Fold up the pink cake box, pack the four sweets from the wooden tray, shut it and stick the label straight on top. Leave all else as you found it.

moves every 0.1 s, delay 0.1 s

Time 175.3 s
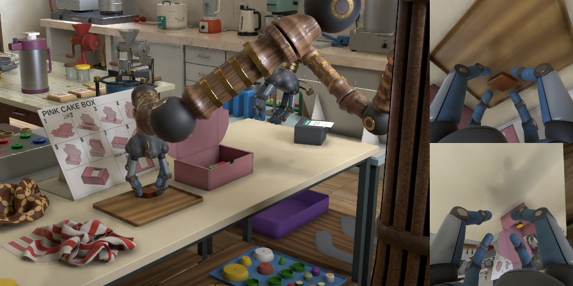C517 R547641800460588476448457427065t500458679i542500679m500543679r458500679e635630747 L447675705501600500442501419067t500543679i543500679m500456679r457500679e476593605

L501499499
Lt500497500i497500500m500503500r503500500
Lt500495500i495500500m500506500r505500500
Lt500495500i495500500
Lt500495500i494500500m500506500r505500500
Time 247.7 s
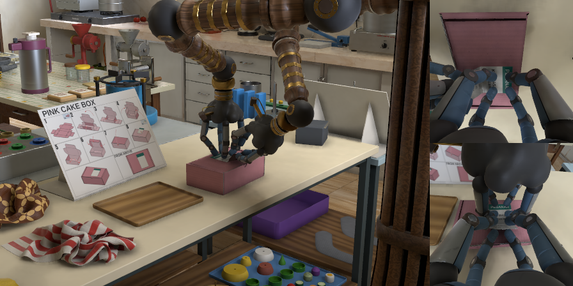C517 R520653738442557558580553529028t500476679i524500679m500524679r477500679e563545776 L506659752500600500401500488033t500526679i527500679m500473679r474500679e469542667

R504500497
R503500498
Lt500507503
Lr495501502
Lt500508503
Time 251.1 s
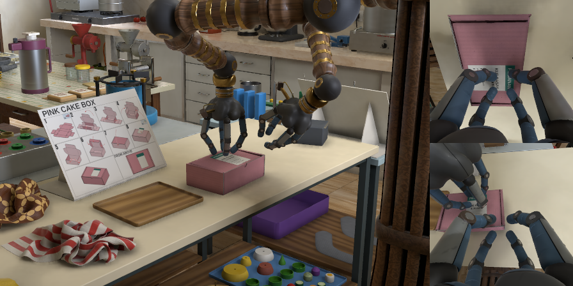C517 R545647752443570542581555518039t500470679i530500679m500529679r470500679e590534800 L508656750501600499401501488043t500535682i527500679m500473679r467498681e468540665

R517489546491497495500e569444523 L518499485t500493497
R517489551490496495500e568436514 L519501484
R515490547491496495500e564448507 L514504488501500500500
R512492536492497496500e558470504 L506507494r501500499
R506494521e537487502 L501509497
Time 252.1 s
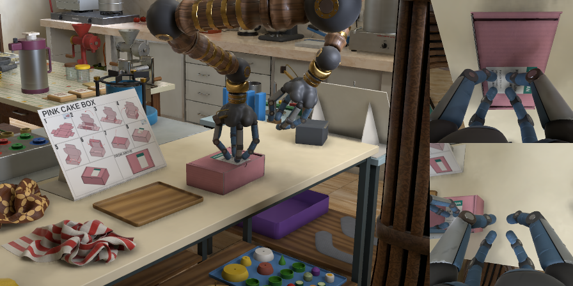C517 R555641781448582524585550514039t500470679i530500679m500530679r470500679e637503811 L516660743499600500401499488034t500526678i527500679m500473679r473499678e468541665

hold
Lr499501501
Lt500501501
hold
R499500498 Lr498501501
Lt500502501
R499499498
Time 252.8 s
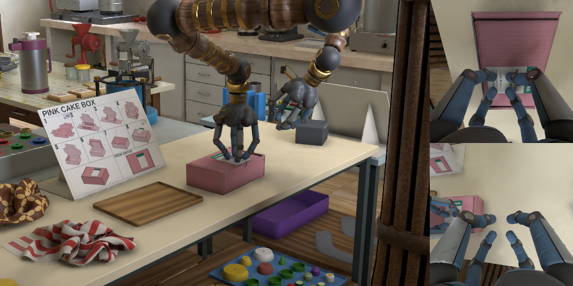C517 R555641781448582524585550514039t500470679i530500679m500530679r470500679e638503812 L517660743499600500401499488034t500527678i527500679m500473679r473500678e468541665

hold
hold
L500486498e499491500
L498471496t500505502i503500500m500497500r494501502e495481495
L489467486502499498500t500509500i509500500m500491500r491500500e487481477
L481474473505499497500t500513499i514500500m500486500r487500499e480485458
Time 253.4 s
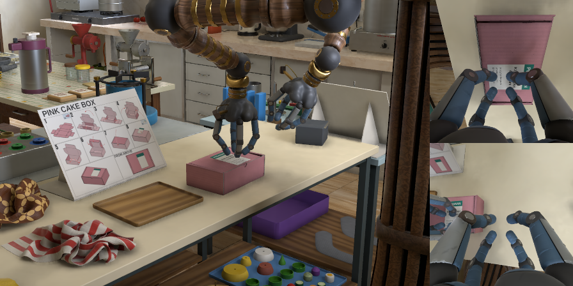C517 R555641781448582524585550514039t500470679i530500679m500530679r470500679e637503811 L516654743499600500401499488037t500529680i528500679m500473679r471501679e467536664

L472480464507499497500t500513499i515500500m500485500r487500499e477487444
R500500497 L468485459508498496500e478489434
L467486457508498495500e482492428
L467486458508499496500e487492427
L468487458508499496500e493492426
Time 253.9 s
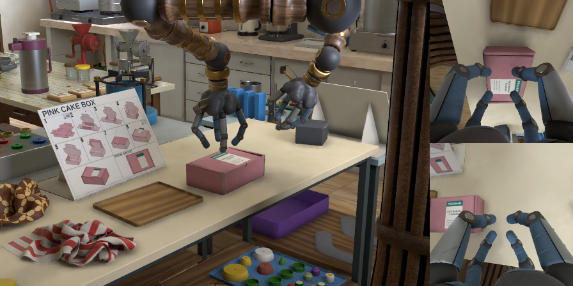C517 R555641780448582524585550514039t500470679i530500679m500530679r470500679e637503811 L502643725505599513401507486069t500545679i544500679m500456679r456501679e456528631

L467486458508498496500
L467486458508498496500
L469487460507498496500
L475489468506499497500e510495449
L482492477504499498500e508494467
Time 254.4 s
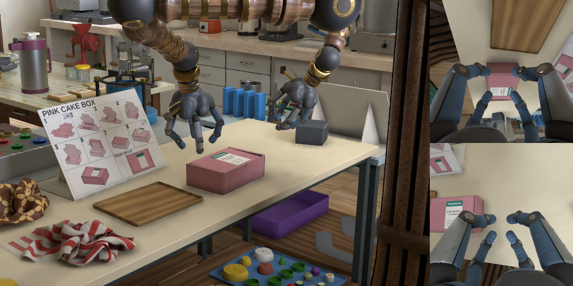C517 R555641780448582524585550514039t500470679i530500679m500530679r470500679e637503812 L482635701512595530403517484070t500545679i545500679m500455679r456501679e458523584

L491496488502499499500
hold
hold
hold
hold
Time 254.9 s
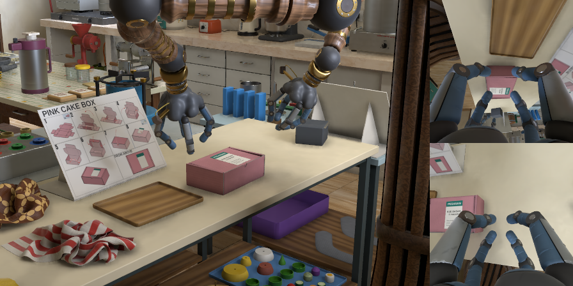C517 R555641780448582524585550514039t500470679i530500679m500530679r470500679e637503812 L478633697513594533403519484070t500545679i545500679m500455679r456501679e459523579

hold
hold
hold
hold
hold
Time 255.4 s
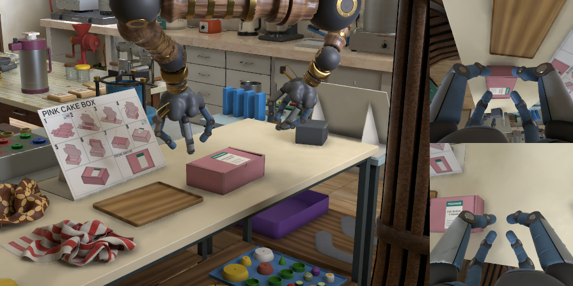C517 R555641780448582524585550514039t500470679i530500679m500530679r470500679e637503812 L479633697513594533403519484070t500545679i545500679m500455679r456501679e459523580

hold
hold
hold
hold
hold
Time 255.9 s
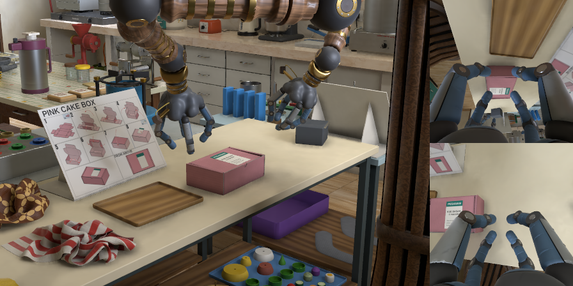C517 R555641780448582524585550514039t500470679i530500679m500530679r470500679e637503812 L479633697513594533403519484070t500545679i545500679m500455679r456501679e459523580

done
